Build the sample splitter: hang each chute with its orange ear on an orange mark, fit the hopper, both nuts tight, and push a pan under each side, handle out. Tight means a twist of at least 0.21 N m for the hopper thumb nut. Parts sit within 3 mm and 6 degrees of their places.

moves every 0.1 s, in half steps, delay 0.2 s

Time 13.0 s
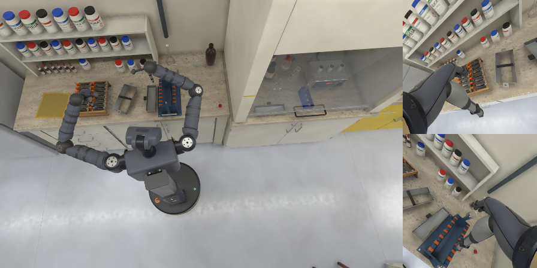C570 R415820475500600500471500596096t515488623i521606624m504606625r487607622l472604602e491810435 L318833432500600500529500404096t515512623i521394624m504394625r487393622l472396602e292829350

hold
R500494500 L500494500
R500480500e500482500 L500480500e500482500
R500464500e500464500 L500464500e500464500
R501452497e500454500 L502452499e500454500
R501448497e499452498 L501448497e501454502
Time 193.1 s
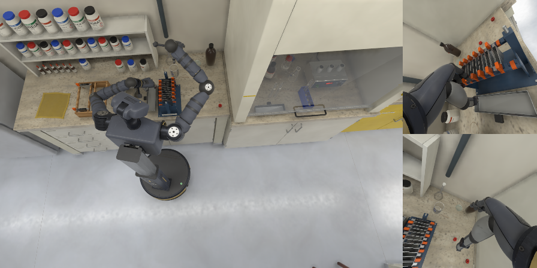C570 R458805502500600500518500598096t515488623i521606624m504606625r487607622l472604602e508794431 L401873482494598520411504455027t515482624i515424626m507456574r490458564l479461559e311857448

L401512629497436497500r500501501
L397512620497434499500
L392512611499434498500
L389512599498436496500
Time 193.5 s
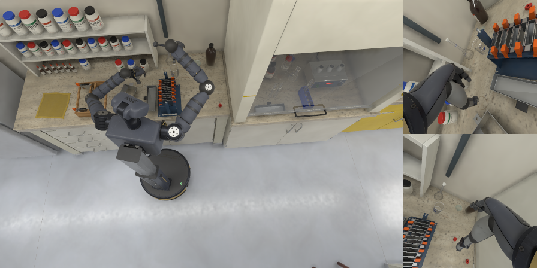C570 R458805502500600500518500598096t515488623i521606624m504606625r487607622l472604602e508794431 L380876509489599512441503419027t515482624i515424626m507456574r490459565l479461560e305854446

L387512585498436496500
L382512569499434498500
L380512555501434497500e491490500
L373512536501434497500e481488493
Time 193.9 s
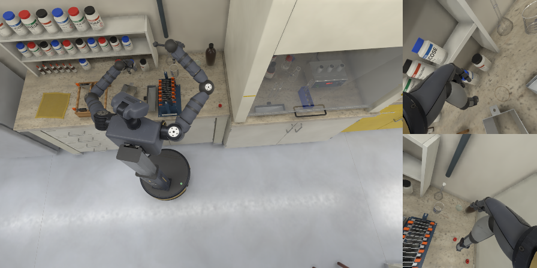C570 R458805502500600500518500598096t515488623i521606624m504606625r487607622l472604602e508794431 L359878527488599504480502402027t515482624i515424626m507456574r490460566l479461560e305853446

L369512521501436497500
L365512502500436496500
L362512486502436495500
L357512471503434497500
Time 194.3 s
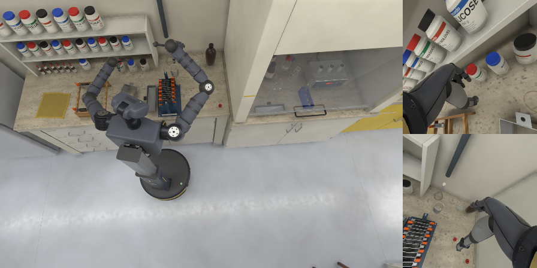C570 R458805502500600500518500598096t515488623i521606624m504606625r487607622l472604602e508794431 L332881535490599498528501404027t515482624i515424626m507456574r490460566l479461560e301851445

L355512461503434497500
L352512451503436497500e455484459
L348512442501436497500
L348512437502436499500
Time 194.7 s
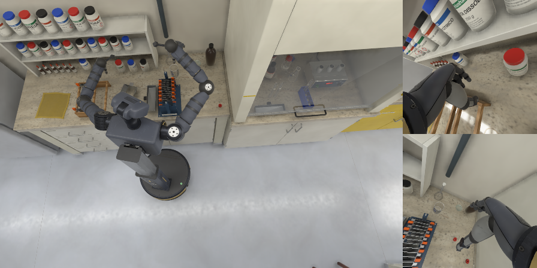C570 R458805502500600500518500598096t515488623i521606624m504606625r487607622l472604602e508794431 L298884528496600496574500432027t515482624i515424626m507456574r490460566l479461560e294850438

L349512435504436498500
L356510440504438498500
L367510449504442500500
L391510464503452501500
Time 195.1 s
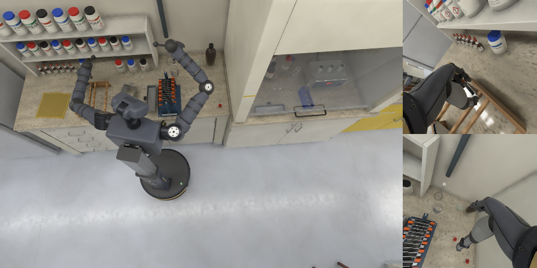C570 R458805502500600500518500598096t515488623i521606624m504606625r487607622l472604602e508794431 L265886515500600498596500473027t515482624i515424626m507456574r490460566l479461560e285847429

L420508479503464501500
L456512491500480500500
L484514499500492500500
L496510502501498502500
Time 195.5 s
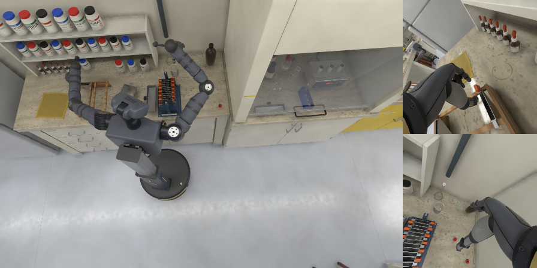C570 R458805502500600500518500598096t515488623i521606624m504606625r487607622l472604602e508794431 L245888508501600500600499504027t515482624i515424626m507456574r490460566l479461560e284845429

hold
hold
hold
hold
hold
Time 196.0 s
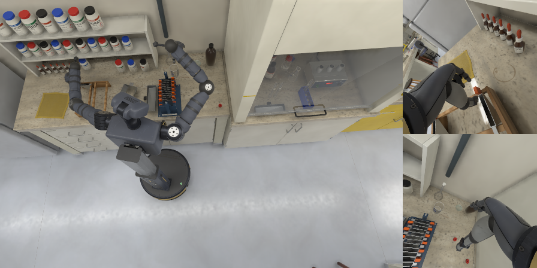C570 R458805502500600500518500598096t515488623i521606624m504606625r487607622l472604602e508794431 L243890508500600500600500507027t515482624i515424626m507456574r490460566l479461560e285845430

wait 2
L499508498t501496500i500505500
L499518498t501495500i500506500
L499528498t500495500i500506500
L500534500t500496500i500506500
L500532500t500497500i500506500
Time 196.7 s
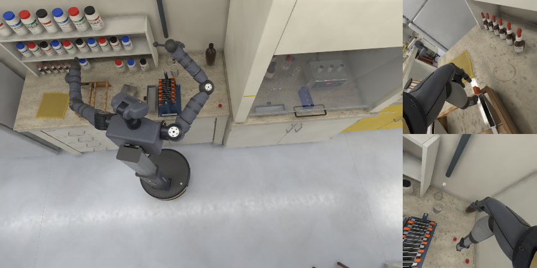C570 R458805502500600500518500598096t515488623i521606624m504606625r487607622l472604602e508794431 L243892508500600500600500507022t515479624i515428626m507456574r490460566l479461560e285846430

L499522498t500496500i500506500
L499510498t500496500i500506500
Lt499496500i500506500
L502500499t500496500i501507500
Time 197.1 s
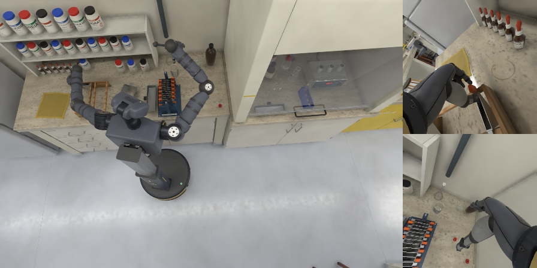C570 R458805502500600500518500598096t515488623i521606624m504606625r487607622l472604602e508794431 L243898508500600500600500507014t515475624i515435626m507456574r490460566l479461560e286848430

Lt499500500i500502499
Lt501496499i501506498l500500499
Lt501493498i501509497m500500497r500500497l501500497
hold
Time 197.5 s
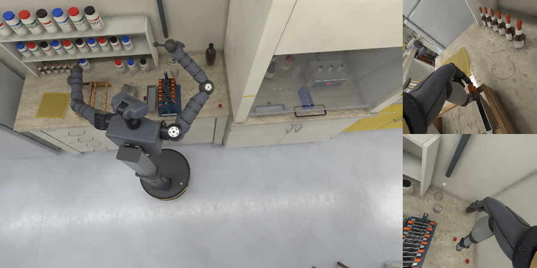C570 R458805502500600500518500598096t515488623i521606624m504606625r487607622l472604602e508794431 L243899507500600500600500507010t515472625i516439626m507456574r490460566l479461560e286848430

Lt500493498m500500497r500500497l501499497
Lm500500497r500500497l501500497
Lm500500497l500500498
Lm500500497r500500497l500500498
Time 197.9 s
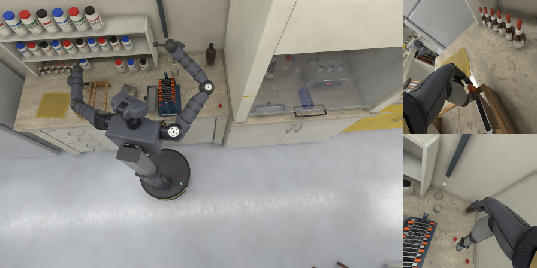C570 R458805502500600500518500598096t515488623i521606624m504606625r487607622l472604602e508794431 L243899507500600500600500507009t515471624i515440626m507456571r490460563l479461557e286848430

hold
Lt501493499m500500497r500499498l500499498
L503498501
hold
Lm500500499r500499499l500499499
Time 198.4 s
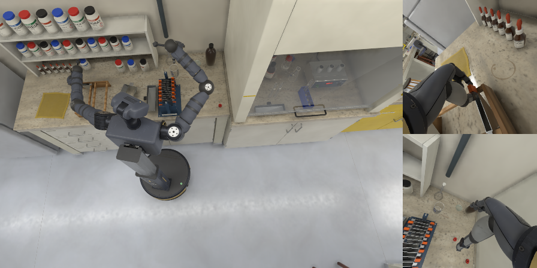C570 R458805502500600500518500598096t515488623i521606624m504606625r487607622l472604602e508794431 L243899507500600500600500507009t515471624i515440626m507456567r490460559l479461554e286848430

hold
hold
L502488499
L502474499e491486500
L502450499e487476500
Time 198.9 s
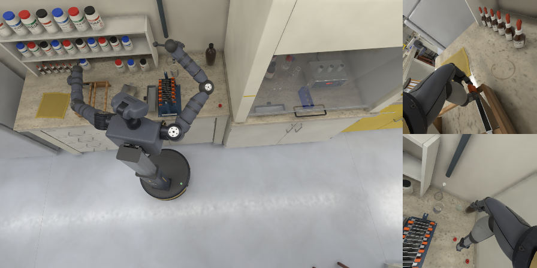C570 R458805502500600500518500598096t515488623i521606624m504606625r487607622l472604602e508794431 L243899507500600500600500507009t515471624i515439626m507456565r490458558l478459552e286848430

L500430500
L500418500
L502414499
L513416499498504501500
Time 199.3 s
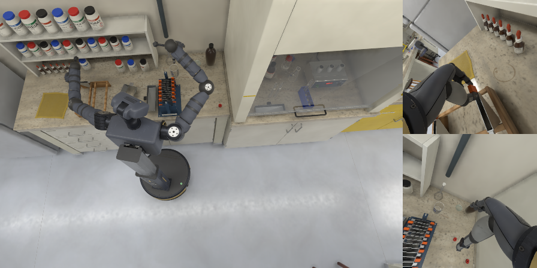C570 R458805502500600500518500598096t515488623i521606624m504606625r487607622l472604602e508794431 L243887508500600500600500507009t515472625i516440626m507456565r490458558l478459552e284844429

L528424498498510501500
L561446499500526500500
L597470502499540498500
L622484503499550498500e482496471
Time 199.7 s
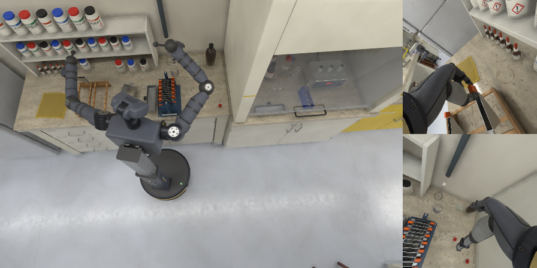C570 R458805502500600500518500598096t515488623i521606624m504606625r487607622l472604602e508794431 L246872508500600500600501504009t515472625i516440626m507456565r490458558l478459552e283839430

L636488508499556498500
L642492512499558498500
L643494514499558498500
L643492514499558498500
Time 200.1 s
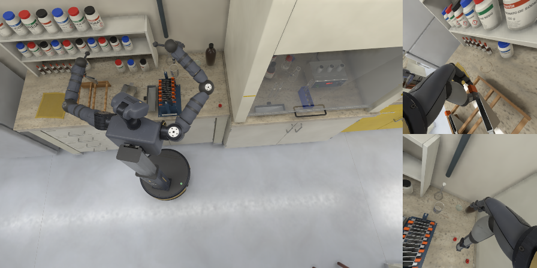C570 R458805502500600500518500598096t515488623i521606624m504606625r487607622l472604602e508794431 L273867509499600500594500465009t515472625i516440626m507456565r490458558l478459552e279838424

L642492512499558498500
L639490507501558497500
L638490503501558497500e524516529
L636490499499556498500e528514533
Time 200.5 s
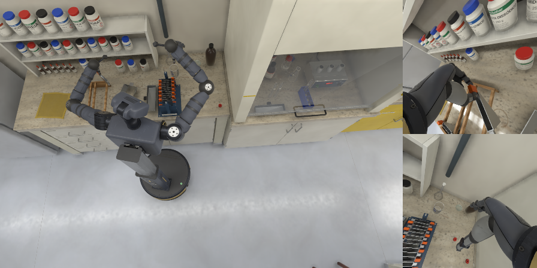C570 R458805502500600500518500598096t515488623i521606624m504606625r487607622l472604602e508794431 L303865512499600499571500429009t515472625i516440626m507456565r490458558l478459552e282842427

L636490495499556498500
L634490489499558498500
L633490483499558498500
L632490475499556498500
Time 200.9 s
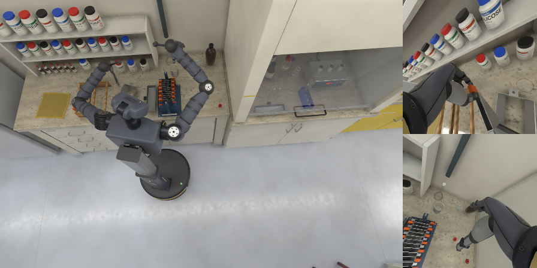C570 R458805502500600500518500598096t515488623i521606624m504606625r487607622l472604602e508794431 L332863511499600499536500407009t515472625i516440626m507456565r490458558l478459552e288846434

L628490468499556498500
L626490462501556497500
L625490456501558497500
L624490450499558498500
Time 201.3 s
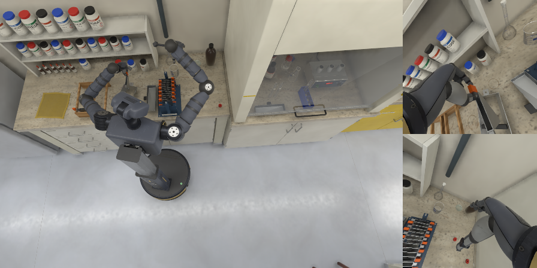C570 R458805502500600500518500598096t515488623i521606624m504606625r487607622l472604602e508794431 L360861506500600499494499400009t515472625i516440626m507456565r490458558l478459552e298850442

L625490445499556498500e557504538
L622488440499556498500
L622488435500556500500
L620490432500558500500
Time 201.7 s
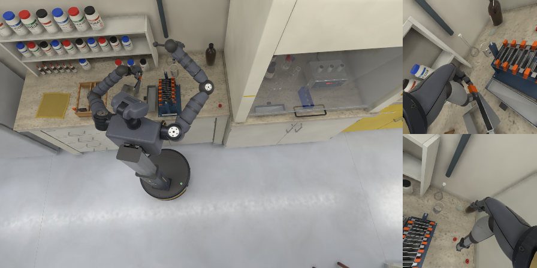C570 R458805502500600500518500598096t515488623i521606624m504606625r487607622l472604602e508794431 L387859495500600499454499411009t515472625i516440626m507456565r490458558l478459552e309852450

L619490428499558498500
L618490426499556498500
L618490426499556498500
L617490429499556498500
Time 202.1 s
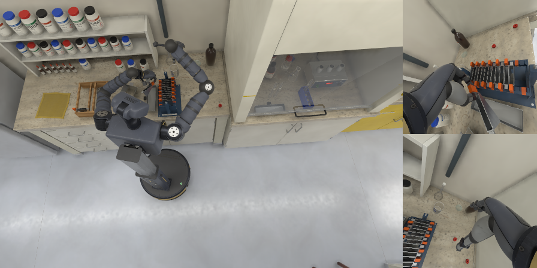C570 R458805502500600500518500598096t515488623i521606624m504606625r487607622l472604602e508794431 L413857480500600500421499439009t515472625i516440626m507456565r490458558l478459552e325853458

L613490431499554498500
L599490442500546500500
L581492456500538500500
L556496472499526498500
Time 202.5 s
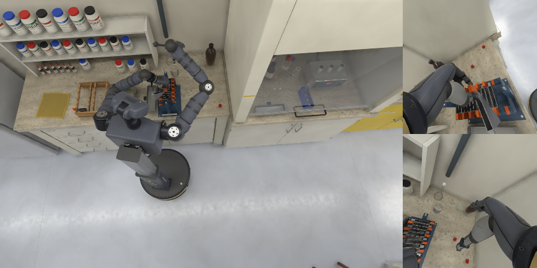C570 R458805502500600500518500598096t515488623i521606624m504606625r487607622l472604602e508794431 L438855466500600499403499475009t515472625i516440626m507456565r490458558l478459552e346851462

L533496485499516498500
L513498494
hold
hold
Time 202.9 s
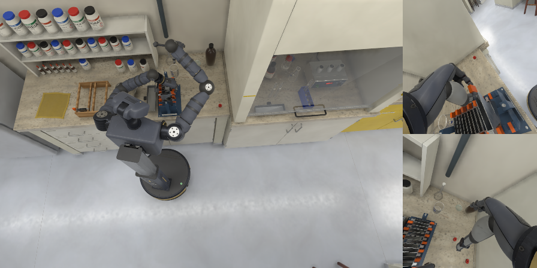C570 R458805502500600500518500598096t515488623i521606624m504606625r487607622l472604602e508794431 L448854461499600500400499491009t515472625i516440626m507456565r490458558l478459552e358849463

hold
hold
hold
hold
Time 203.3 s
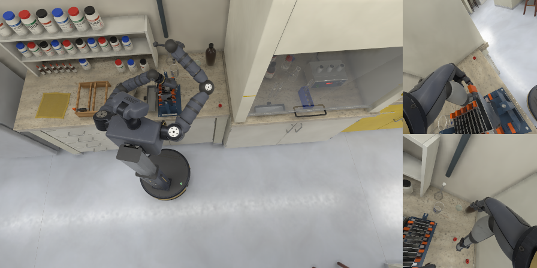C570 R458805502500600500518500598096t515488623i521606624m504606625r487607622l472604602e508794431 L449854460500600499400500492009t515472625i516440626m507456565r490458558l478459552e358849463

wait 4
L499500498
L497500499
hold
hold
hold
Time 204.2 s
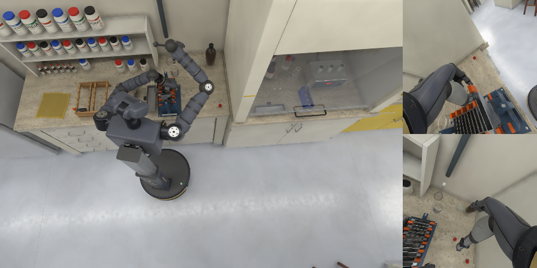C570 R458805502500600500518500598096t515488623i521606624m504606625r487607622l472604602e508794431 L448854460500600499400500492009t515472625i516440626m507456565r490458558l478459552e358849463

L500508496501502502500
L499520494
L498538492501504502500
L497554493501504502500
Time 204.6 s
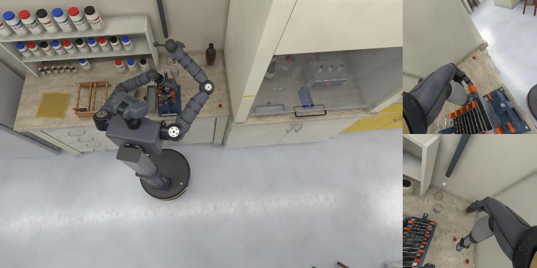C570 R458805502500600500518500598096t515488623i521606624m504606625r487607622l472604602e508794431 L448855460499600500400499493009t515472625i516440626m507456565r490458558l478459552e358849463

L498568495503502501500t499492498i501507498
L498574496
L500570500
L498562501
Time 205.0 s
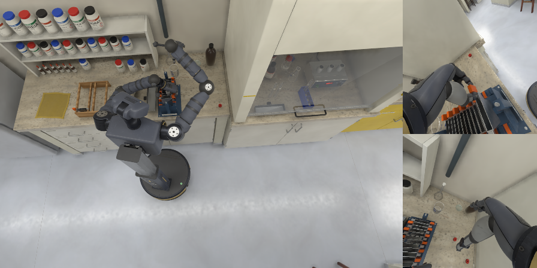C570 R458805502500600500518500598096t515488623i521606624m504606625r487607622l472604602e508794431 L448868459498600501400498494009t515472625i516440626m507456565r490458558l478459552e355855461

L495548504
L494534505
L494522505t501492498
L494518501
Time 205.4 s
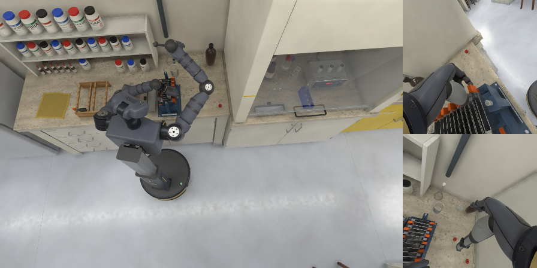C570 R458805502500600500518500598096t515488623i521606624m504606625r487607622l472604602e508794431 L447880459498600501400498494009t514472624i516440626m507456565r490458558l478459552e351862457

L496514500
L500510500
L500506500
hold
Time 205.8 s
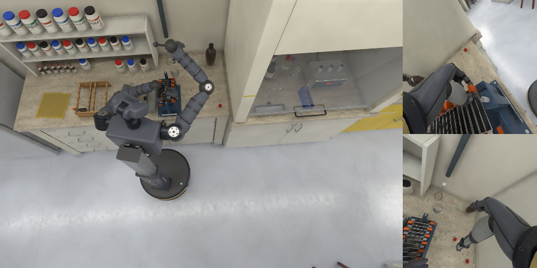C570 R458805502500600500518500598096t515488623i521606624m504606625r487607622l472604602e508794431 L446883460498600501400498494009t515471624i515440626m507456565r490458558l478459552e349864455

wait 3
Lt501496499i501504499
L499498498t501500500i500501500
L499496498t500501500i500498500
L500494500t500503500i500497500
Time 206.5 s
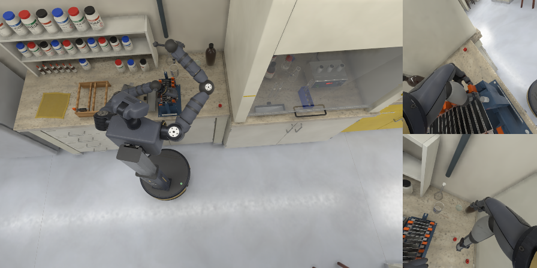C570 R458805502500600500518500598096t515488623i521606624m504606625r487607622l472604602e508794431 L446884460498600501400498494009t515471624i515439626m507456565r490458558l478459552e349864455

L500488500t500504500i500496500
L500478500t500507500i500491500m500500502r500500502l500500502
L496454500t500509500i500488500m500499504r500502503l500500503
L489438501t500506500m500500504r500501506l500501503
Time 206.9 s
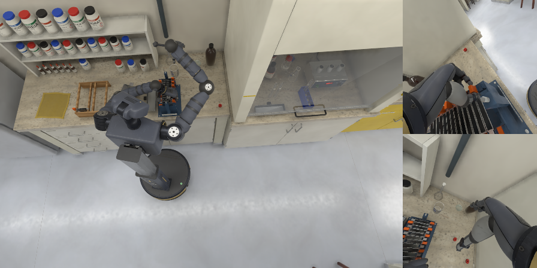C570 R458805502500600500518500598096t515488623i521606624m504606625r487607622l472604602e508794431 L446883460498600501400498494014t515475625i516436626m507456565r490458558l478459552e350864456

L462448504m499500506l501502504
L432470511r500500504
L401492519m500501504l501501504
L377506525r500500502l500500502
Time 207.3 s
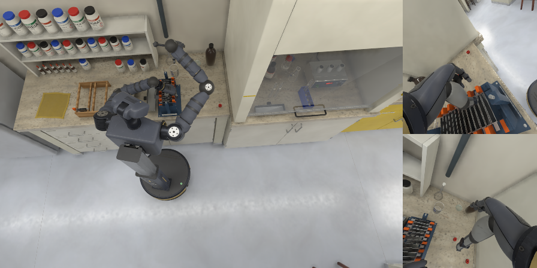C570 R458805502500600500518500598096t515488623i521606624m504606625r487607622l472604602e508794431 L443872460498600501400498494027t515482625i516424626m507456570r490460563l478460556e349859458

L366512530498500501500
L367510532l500500501
L369510531
L368512529
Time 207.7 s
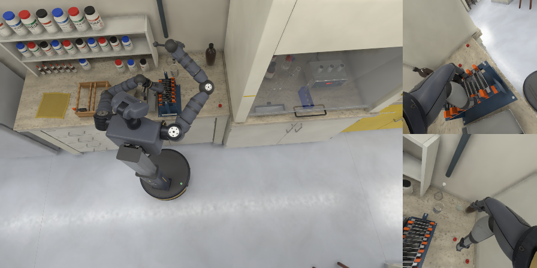C570 R458805502500600500518500598096t515488623i521606624m504606625r487607622l472604602e508794431 L419872465498600501400498494027t515483625i516424626m506457574r490460566l479461559e326859454

L367512528
L367512526
L366512524
L368512519500498500500
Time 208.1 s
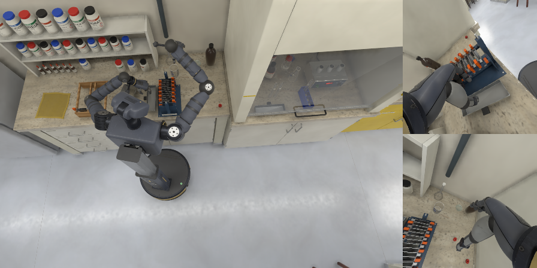C570 R458805502500600500518500598096t515488623i521606624m504606625r487607622l472604602e508794431 L390875471498600501400498494027t515483625i516424626m507457574r490460566l479461560e300855441

L369510512
L368510505498500501500
L368510501
L369512496
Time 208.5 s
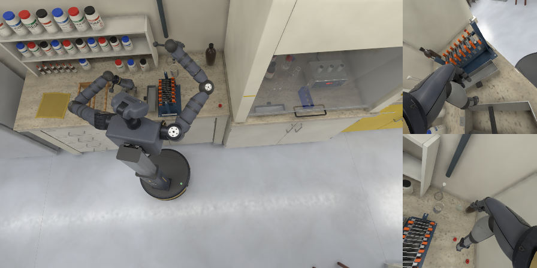C570 R458805502500600500518500598096t515488623i521606624m504606625r487607622l472604602e508794431 L362877475499600501400499493027t515483625i516424626m507457574r490460566l479461560e281845424

L368512490500500500500
L369510483
L369510478e495370460
L369510474500500500500
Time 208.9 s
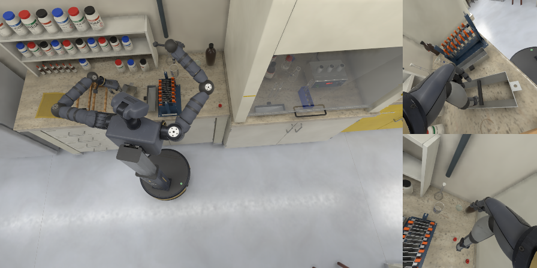C570 R458805502500600500518500598096t515488623i521606624m504606625r487607622l472604602e508794431 L334880474499600500400499493027t515483625i516424626m507457574r490460566l479461560e270823408

L369510470
L369510463
L370512461
L369512459498500501500
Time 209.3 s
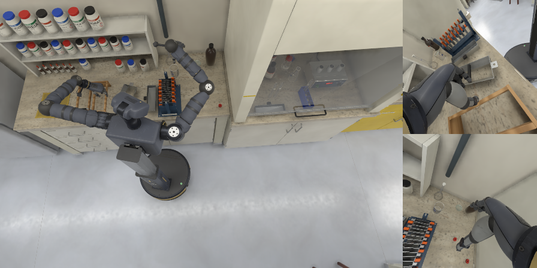C570 R458805502500600500518500598096t515488623i521606624m504606625r487607622l472604602e508794431 L306882468499600500400499493027t515483625i516424626m507457574r490460566l479461560e270800400

L371512458
L371510458
L376510460
L385510465
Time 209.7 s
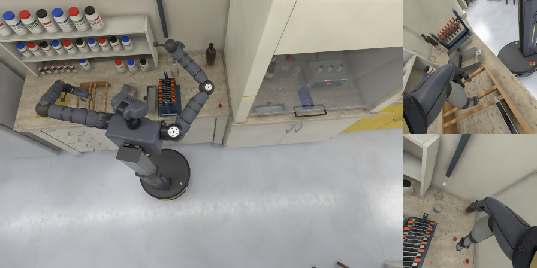C570 R458805502500600500518500598096t515488623i521606624m504606625r487607622l472604602e508794431 L281884461500600500400500492027t515483625i516424626m507457574r490460566l479461560e270797396

L404510473
L428510482
L458514491
L483516497
